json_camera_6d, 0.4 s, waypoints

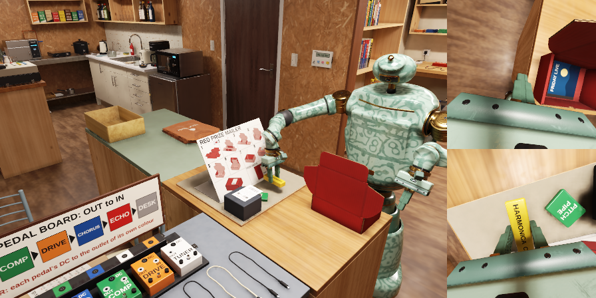R 238 138 1474, 10 94 32, -77 28 -58, 35. L 650 210 1145, -35 92 21, -65 -39 65, 0. Base. Camera 814, -2 -91 -42
{"right": {"position": [0.238, 0.138, 1.474], "rotation": [0.634, 0.183, -0.751, -0.766, 0.276, -0.580], "gripper": 0.035}, "left": {"position": [0.650, 0.210, 1.145], "rotation": [-0.677, -0.090, -0.730, -0.650, -0.393, 0.651], "gripper": 0.000}, "base": [0.000, 0.000, 0.000]}

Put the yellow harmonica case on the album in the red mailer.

{"right": {"position": [0.317, 0.096, 1.466], "rotation": [0.627, 0.184, -0.757, -0.771, 0.282, -0.571], "gripper": 0.030}, "left": {"position": [0.650, 0.211, 1.145], "rotation": [-0.679, -0.081, -0.729, -0.650, -0.395, 0.649], "gripper": 0.000}, "base": [0.000, 0.000, 0.000]}
